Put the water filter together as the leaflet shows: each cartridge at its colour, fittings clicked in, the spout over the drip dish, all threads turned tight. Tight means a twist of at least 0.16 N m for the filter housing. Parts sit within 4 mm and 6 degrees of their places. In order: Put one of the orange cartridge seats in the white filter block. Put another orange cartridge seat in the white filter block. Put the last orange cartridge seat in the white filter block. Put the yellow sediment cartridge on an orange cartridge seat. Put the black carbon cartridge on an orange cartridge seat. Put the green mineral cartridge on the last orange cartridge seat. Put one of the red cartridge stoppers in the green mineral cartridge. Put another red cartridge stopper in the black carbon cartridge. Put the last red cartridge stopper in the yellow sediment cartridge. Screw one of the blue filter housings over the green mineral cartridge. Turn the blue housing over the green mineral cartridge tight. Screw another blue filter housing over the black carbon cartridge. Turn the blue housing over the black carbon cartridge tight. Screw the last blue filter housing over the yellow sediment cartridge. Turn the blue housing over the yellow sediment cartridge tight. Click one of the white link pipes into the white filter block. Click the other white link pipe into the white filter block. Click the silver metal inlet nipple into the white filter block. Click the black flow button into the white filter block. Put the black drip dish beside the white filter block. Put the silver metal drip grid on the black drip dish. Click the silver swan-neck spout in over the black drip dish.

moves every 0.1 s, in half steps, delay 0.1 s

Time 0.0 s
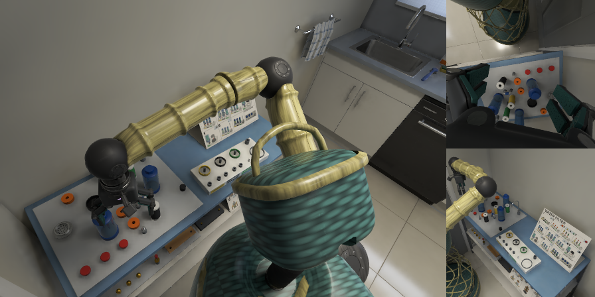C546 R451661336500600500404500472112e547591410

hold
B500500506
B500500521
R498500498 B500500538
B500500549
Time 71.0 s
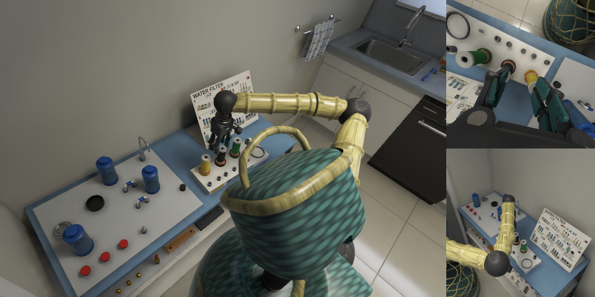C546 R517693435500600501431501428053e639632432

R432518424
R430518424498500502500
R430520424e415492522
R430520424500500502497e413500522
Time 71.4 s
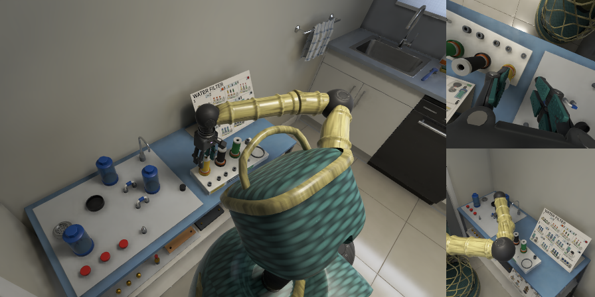C546 R501697418500600500431500428053e622628438

R430518424
R430518426
R430518424498500500500
R430518424
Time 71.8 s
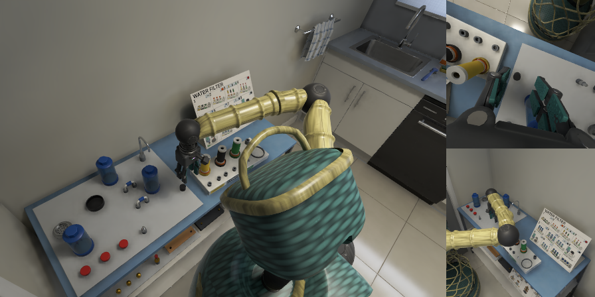C546 R486702401500600501431501428050e601627442

R428518424e394502503
R430518426500500502496e392506497
R430518424
R430518424
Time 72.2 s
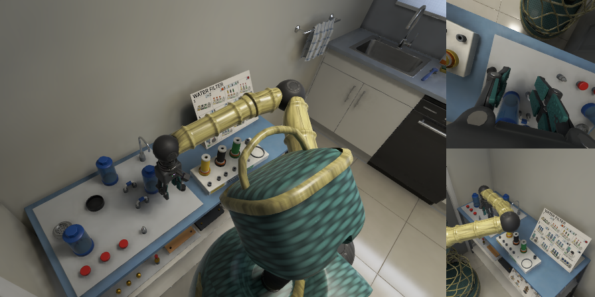C546 R470706384500600500431501428050e577626442

R430518424
R430520426
R430520426e397514475
R430522426
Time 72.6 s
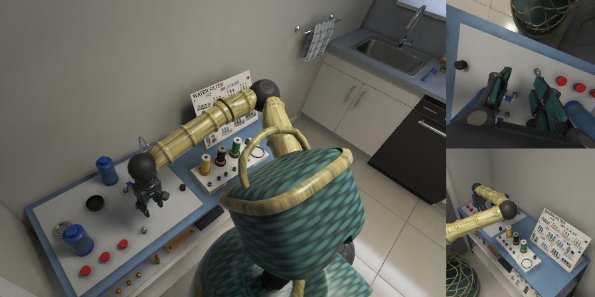C546 R455710367500600500431501428046e553626438

R430524426
R436528428
R444528438
R453528453
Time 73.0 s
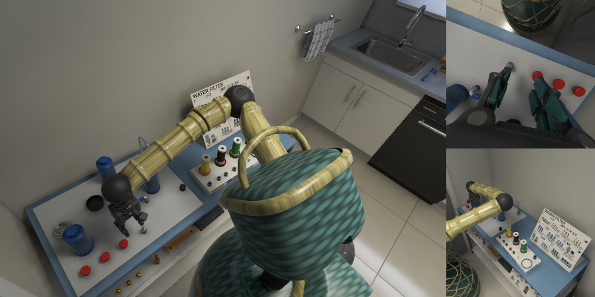C546 R440716351501600500431501428046e530629430

R467526465
R479524477
R490520490
R496514496
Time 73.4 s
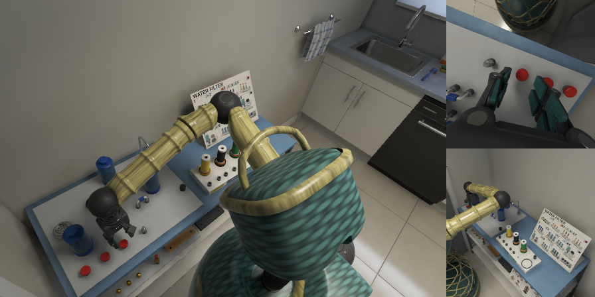C546 R434722344500600500431500428046e519632425

R498506498
R498502500
hold
hold
hold
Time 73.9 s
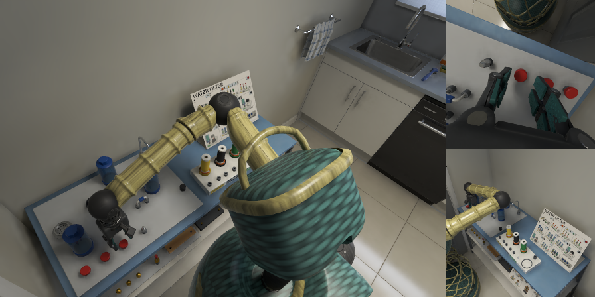C546 R433723344500600500431500428046e518634424

hold
R502500500
hold
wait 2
R500512498
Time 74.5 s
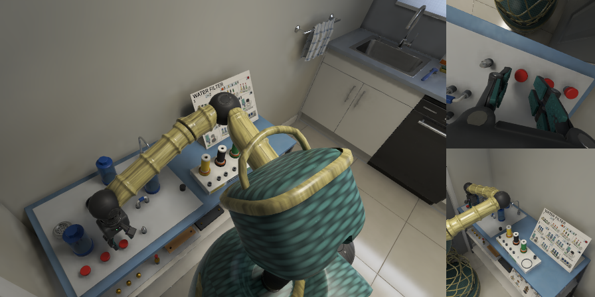C546 R434723344500600500431500428046e518634425

R502524498
R504528498
R504526498e496524502
R502524498e496524502
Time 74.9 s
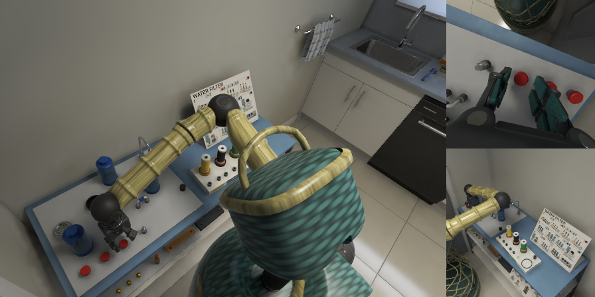C546 R434728344500600500431500428046e517636425

R500522500e496514500
R500518500
R500514498
R500508500
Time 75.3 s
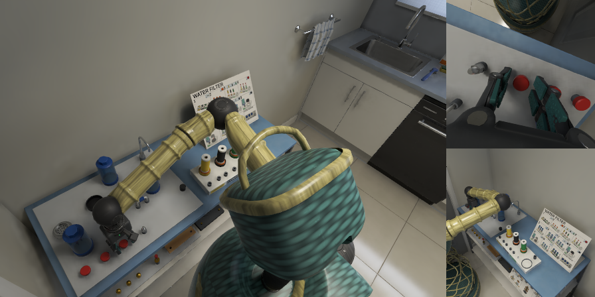C546 R434733344500600500431500428046e517639425

R500504500
R500502500500500500469
hold
hold
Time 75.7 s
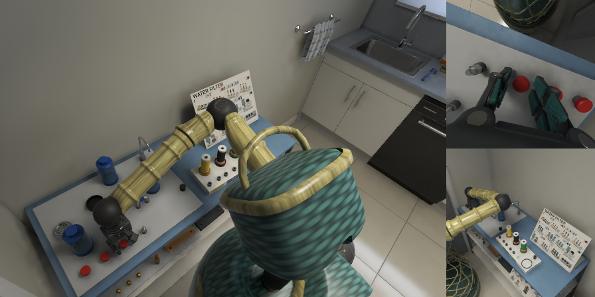C546 R434734344500600500431500428040e516640425

hold
hold
hold
R500486498
R502468500
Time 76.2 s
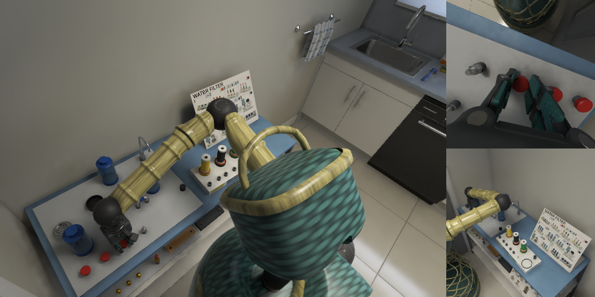C546 R434733344500600500431500428029e516640425

R508450508
R516438518
R531432535
R547430549
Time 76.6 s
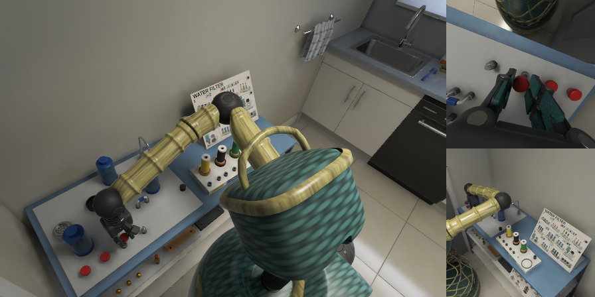C546 R437722346500600500431500428029e520634426

R556436560
R560444566
R562452568e597482533
R564458570
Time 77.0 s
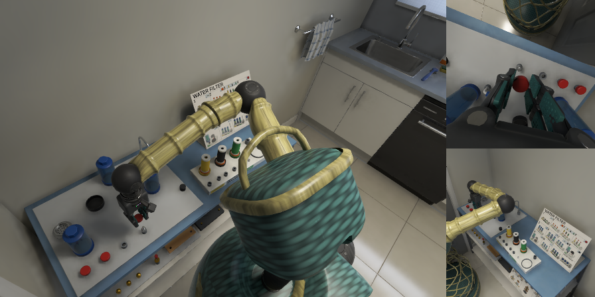C546 R449708360499600500431499428029e539625433

R568464574
R568468574
R568474574
R570478576
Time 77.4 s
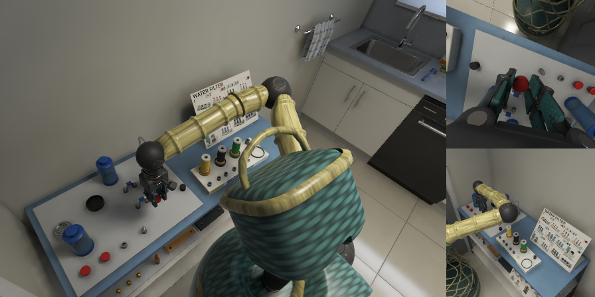C546 R462701374499600500431499428029e562623439

R570480578e610508513
R570482578
R570488576
R570490576
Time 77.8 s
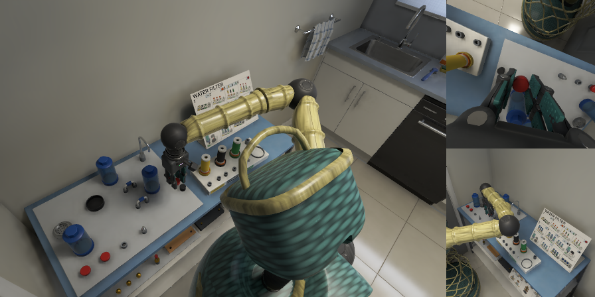C546 R479696393499600500431499428029e587624442

R570490576
R570490578e596514489
R570492578e594520486
R570494576e588518482
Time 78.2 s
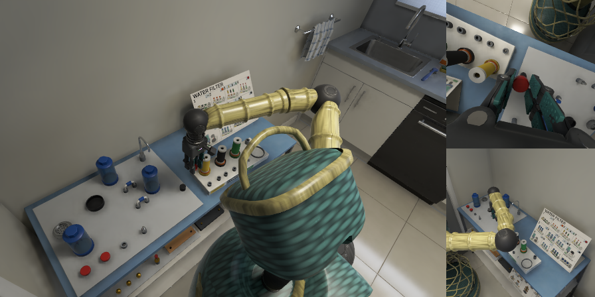C546 R495694411499600500431499428029e610626440

R570496576e585518480
R568496578e581518478
R568496578e575518476
R570496578e573518474
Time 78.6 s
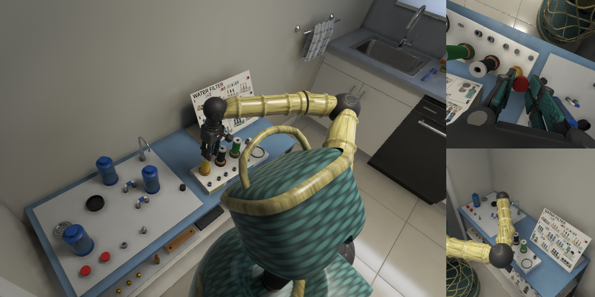C546 R511693428499600500431499428029e630630436

R570496576e567518474
R570496576
R570500576500500498500
R568502576
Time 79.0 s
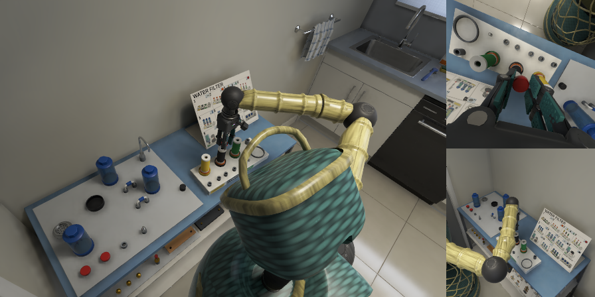C546 R527692445499600500431499428029e645635430

R560506568
R550510557
R539512543
R527514531
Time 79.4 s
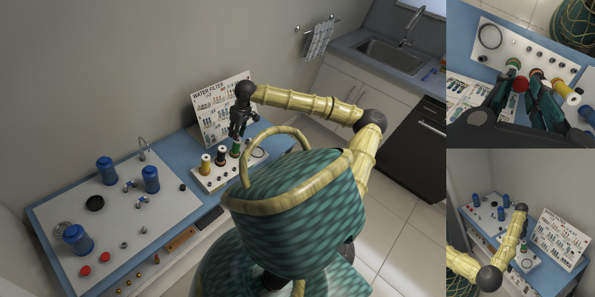C546 R540694459500600499431499428029e655638425

R516514516
R506512508
R502506504
R500502500
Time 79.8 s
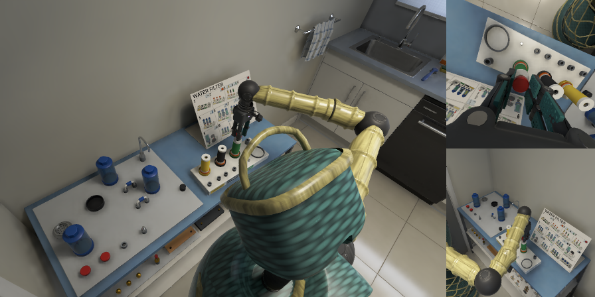C546 R543697463500600500431500428029e657639424

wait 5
R498500498
hold
hold
hold
R498506498e500510502
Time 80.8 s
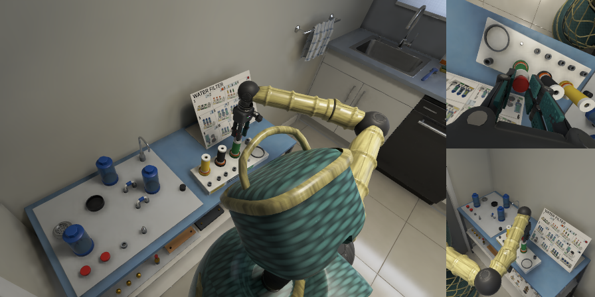C546 R543697463500600500431500428029e657639424

R498516498
R498520498
R500520498
R500516498
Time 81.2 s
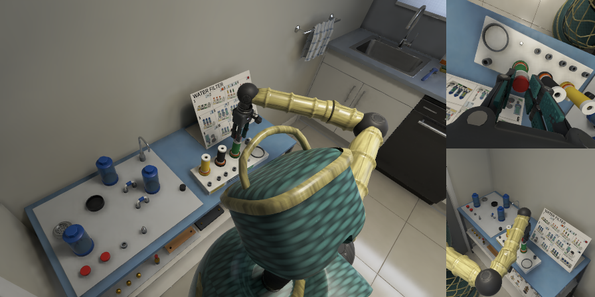C546 R543700463500600500431500428029e657641424

R498514500
R498510500
R500506498
R500502498
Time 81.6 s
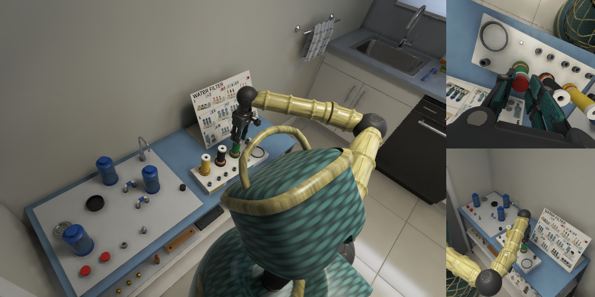C546 R543704463500600500431500428029e657642424

hold
hold
hold
R500502498500500500517
hold
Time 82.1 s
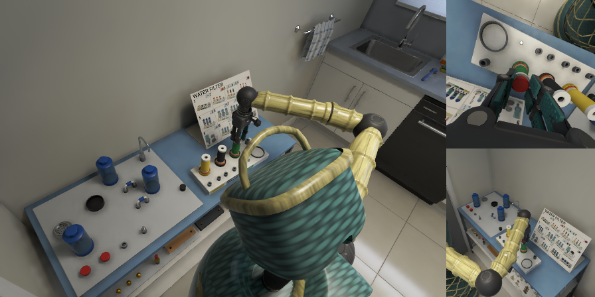C546 R543704463500600500431500428029e657642424

R498500500
R498498500
R498496498
R498484498
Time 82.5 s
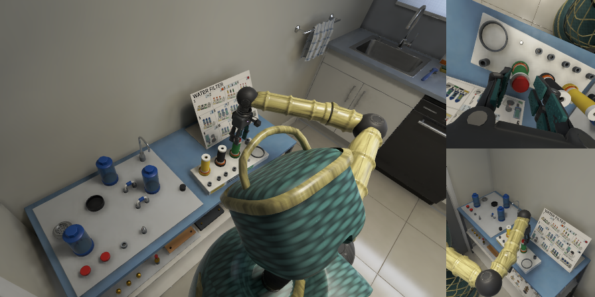C546 R543704463500600500431500428046e657642424

R496470496
R482462482
R465460463
R447468445
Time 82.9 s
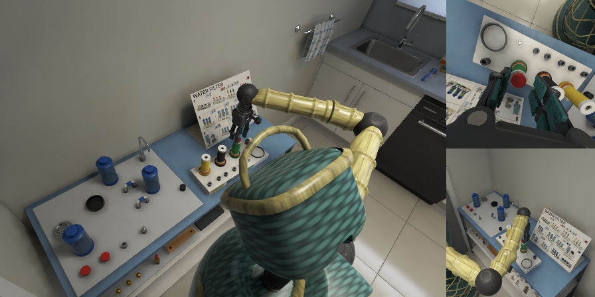C546 R541699461500600500431500428046e657640424

R434480430e457482523
R428490422e449486527
R428500422e441488528
R426504422
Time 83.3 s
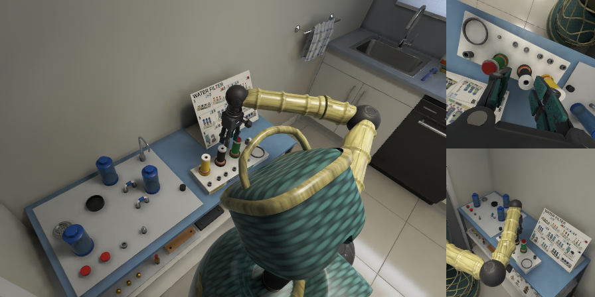C546 R528694447500600500431500428046e647636429

R426506422
R428508422
R428510422
R428512424e419490526
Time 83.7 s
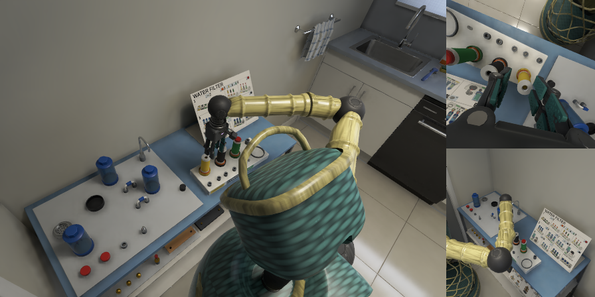C546 R512695429500600500431500428046e632632435

R428510424e413492524
R426510422e409492522
R426510422
R428510424
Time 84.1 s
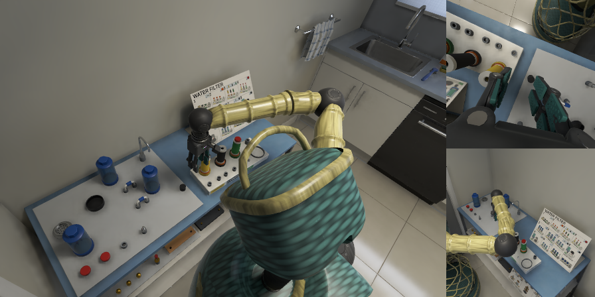C546 R496698412500600500431500428046e612629440

R428510424
R428510424
R428510424e394496501
R428510422e392502497
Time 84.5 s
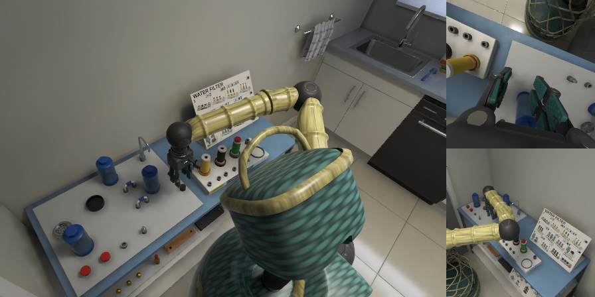C546 R480700395501600500431500428046e589625442

R428510422e392498491
R428510424e392496485
R426510424e391498479
R426510422e393500475
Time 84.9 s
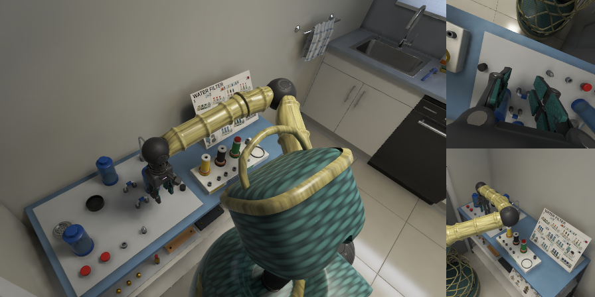C546 R464702378501600500431500428046e565625440

R428510424e397502471
R428510422e397504467
R428512424e401506463
R428516426e401508457
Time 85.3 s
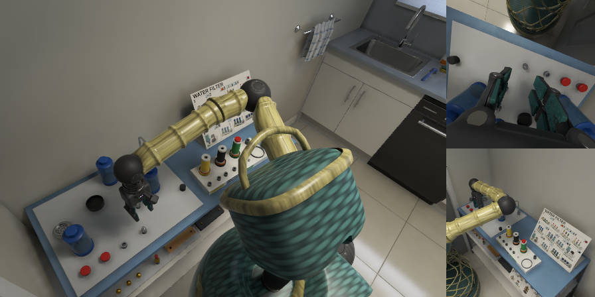C546 R448705360501600500431500428046e541625434

R430520426e405510455
R430526426e407514452
R434534428e413522452
R444542440e427528458
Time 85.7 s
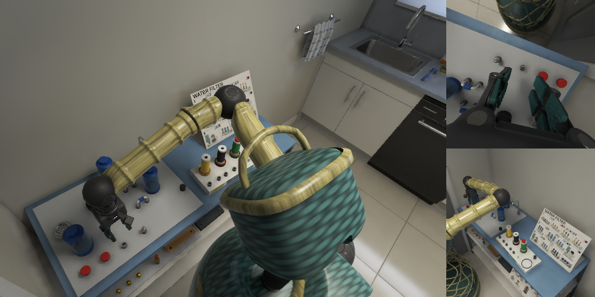C546 R432709343501600500431500428046e519627423

R457544455
R473542471
R484538486
R492528494
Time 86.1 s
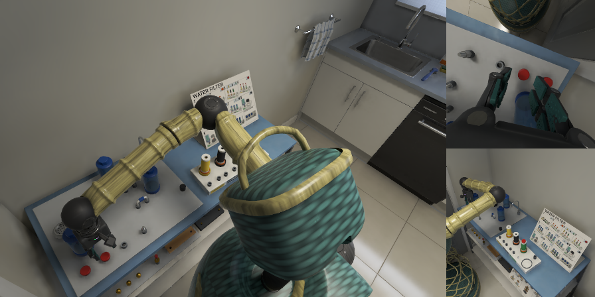C546 R422719333501600500431500428046e505632415

R498518498
R500510500
hold
hold
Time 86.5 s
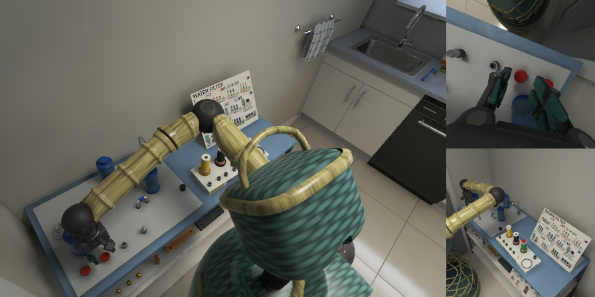C546 R421723332500600500431500428046e504635415

R500500500
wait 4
R502502502
hold
R500500500
hold
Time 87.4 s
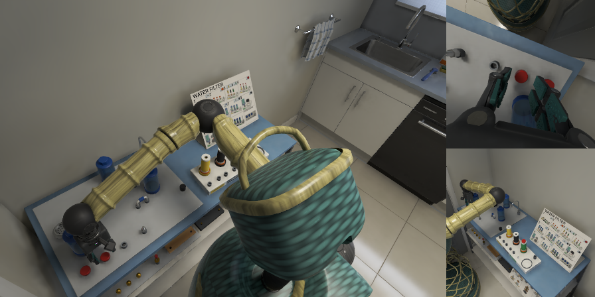C546 R421724332500600500431500428046e504635415

hold
R500510498
R500522498
R500526498
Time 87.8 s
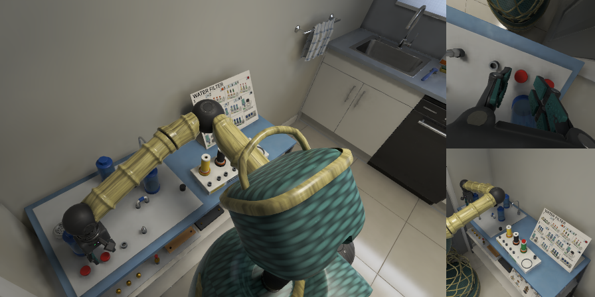C546 R421725332500600500431500428046e504636415

R500524496
R500522498
R500522500
R500518500
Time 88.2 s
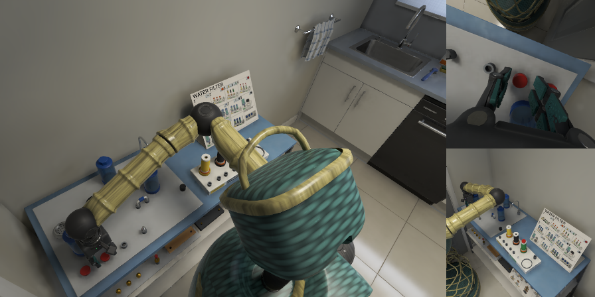C546 R421730331500600500431500428046e503639414

R500512500
R500508500
R500506500
hold
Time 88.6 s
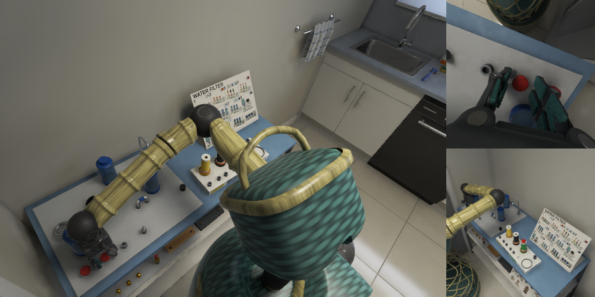C546 R421733331500600500431500428046e502640414

hold
R500498500500500500469
hold
R500500500
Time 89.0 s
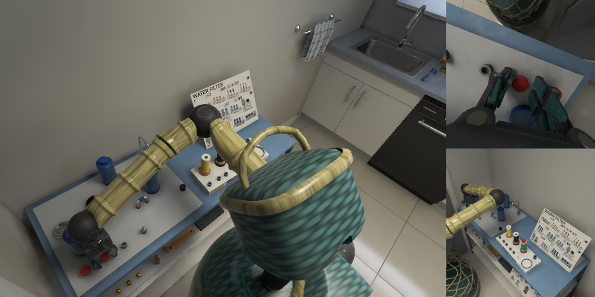C546 R421734331500600500431500428040e502640414

hold
hold
hold
R500486500
R500468500
